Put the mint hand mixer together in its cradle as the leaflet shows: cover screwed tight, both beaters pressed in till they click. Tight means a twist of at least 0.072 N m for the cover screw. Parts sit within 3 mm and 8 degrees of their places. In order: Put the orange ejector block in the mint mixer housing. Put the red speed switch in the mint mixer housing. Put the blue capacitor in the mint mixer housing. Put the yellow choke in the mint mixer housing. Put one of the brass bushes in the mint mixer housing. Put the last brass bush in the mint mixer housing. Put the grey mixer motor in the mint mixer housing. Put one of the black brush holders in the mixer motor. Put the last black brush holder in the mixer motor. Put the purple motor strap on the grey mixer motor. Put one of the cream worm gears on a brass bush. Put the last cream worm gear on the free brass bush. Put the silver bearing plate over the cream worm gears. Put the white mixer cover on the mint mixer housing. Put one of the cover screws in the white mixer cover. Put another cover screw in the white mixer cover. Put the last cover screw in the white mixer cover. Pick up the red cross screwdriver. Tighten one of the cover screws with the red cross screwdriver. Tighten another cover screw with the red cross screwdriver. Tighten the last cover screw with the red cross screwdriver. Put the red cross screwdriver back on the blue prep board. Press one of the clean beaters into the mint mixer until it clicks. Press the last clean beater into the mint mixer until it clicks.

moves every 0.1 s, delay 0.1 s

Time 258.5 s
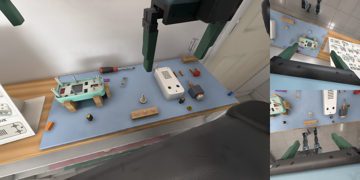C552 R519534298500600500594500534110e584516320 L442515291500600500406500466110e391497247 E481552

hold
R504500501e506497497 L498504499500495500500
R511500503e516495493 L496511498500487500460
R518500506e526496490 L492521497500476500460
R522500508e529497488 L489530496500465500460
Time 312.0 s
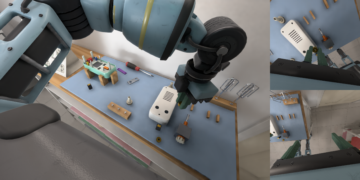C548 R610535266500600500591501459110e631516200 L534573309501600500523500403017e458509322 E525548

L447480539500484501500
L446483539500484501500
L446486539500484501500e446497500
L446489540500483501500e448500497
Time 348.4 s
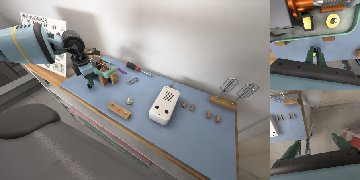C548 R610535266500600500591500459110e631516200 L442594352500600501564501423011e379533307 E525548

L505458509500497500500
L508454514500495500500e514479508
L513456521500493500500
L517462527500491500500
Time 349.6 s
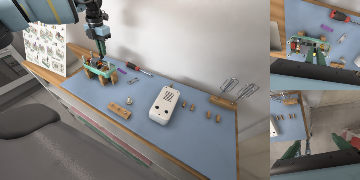C548 R610535266500600500591500459110e631516200 L458570379500600500586500449011e406521322 E525548

L500509500e500499500
Le500497499
hold
hold
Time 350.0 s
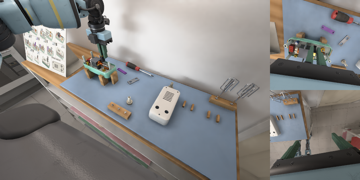C548 R610535266500600500591500459110e631516200 L458573379500600501586500448011e406520322 E525548

L500505499
L501510498500501500500
L501512498
L500510499
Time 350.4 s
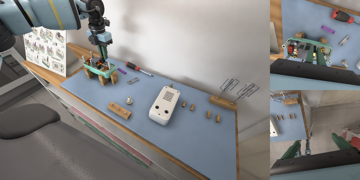C548 R610535266500600500591500459110e631516200 L459576379500600501585500448011e405522322 E525548

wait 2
L500500500
hold
L500501501
L500502501
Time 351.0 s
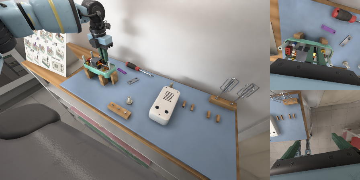C548 R610535266500600500591500459110e631516200 L459578379500600501585500448011e405522322 E525548

L500503501
L500504501
L500505500
L500505500
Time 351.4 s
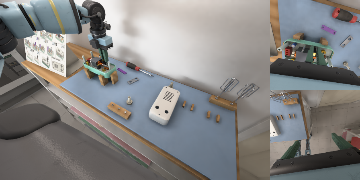C548 R610535266500600500591500459110e631516200 L459579379500600501585500448011e405523323 E525548

L500504500
L500502500
hold
hold
L500501500500500500506
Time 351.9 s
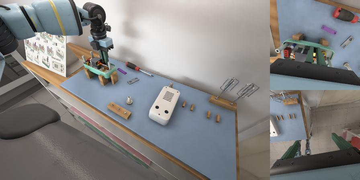C548 R610535266500600500591500459110e631516200 L459580379500600501585500448011e405523323 E525548

hold
L500501500
hold
L500497500
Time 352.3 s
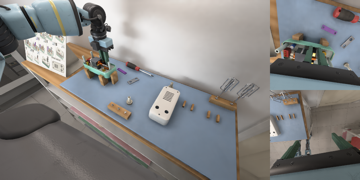C548 R610535266500600500591500459110e631516200 L459581379500600501585500448017e405524323 E525548

L500492500
L501484501
L501475501
L505474502500502500540
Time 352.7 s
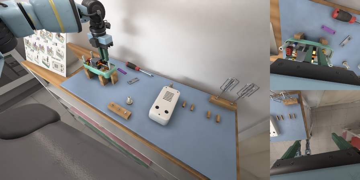C548 R610535266500600500591500459110e631516200 L459574379500600501585500448017e406521322 E525548

L512481504500504500540
L520495507499505500540
L528510510499508500540
L531526512500509500540
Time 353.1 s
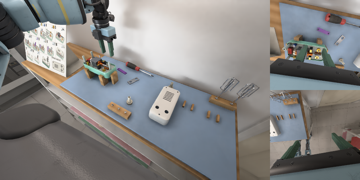C548 R610535266500600500591500459110e631516200 L467571382500600500581500441063e415520325 E525548

L531541512500509500500
L525547510500508500500e528518510
L516544506501505500500
L508535503501502500500
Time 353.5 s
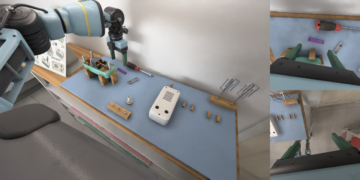C548 R610535266500600500591500459110e631516200 L478589386500600500574500432089e426528329 E525548

L502525501
L500515500
hold
hold
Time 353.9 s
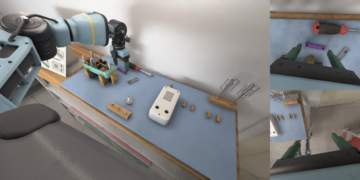C548 R610535266500600500591500459110e631516200 L478597386500600500573500432089e427531330 E525548

hold
hold
L500506500
L501511500
L501513500
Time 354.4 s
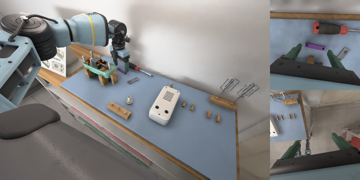C548 R610535266500600500591500459110e631516200 L478598386500600500573500432089e427532330 E525548

L501511500
L500507500
hold
hold
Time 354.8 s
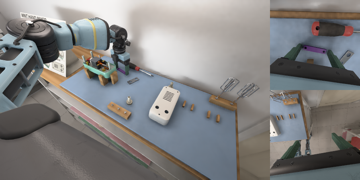C548 R610535266500600500591500459110e631516200 L479602386500600500573500432089e427534330 E525548

L500500500500500500482
hold
hold
hold
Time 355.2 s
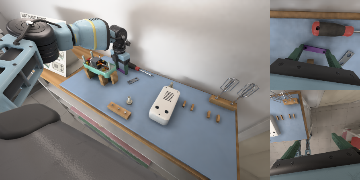C548 R610535266500600500591500459110e631516200 L479602386500600500573500432075e427534330 E525548

hold
L500500500500500500495
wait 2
L500493500
L500484500
L498471500500502500500
L495459498500506500500
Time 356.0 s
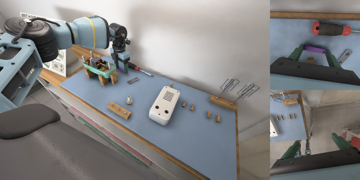C548 R610535266500600500591500459110e631516200 L478597386500600500573500432075e426531330 E525548

L488448496500515500500
L480444494499525500500
L472448492499534500500
L467458491500539500500e472483489
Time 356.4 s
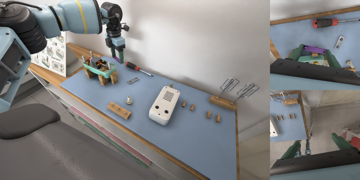C548 R610535266500600500591500459110e631516200 L472575384500600500551500414075e418522327 E525548

L465470490500542500500e470488488
L465479489499544500500
L466490489499543501500
L469498491500539500500
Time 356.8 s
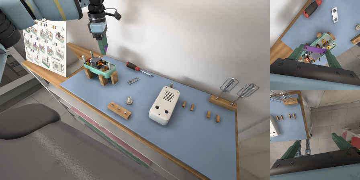C548 R610535266500600500591500459110e631516200 L457563380501600500490500401075e405520321 E525548

L475508493500531500500
L482515494500522500500
L491518497500512500500
L497516499500505500500
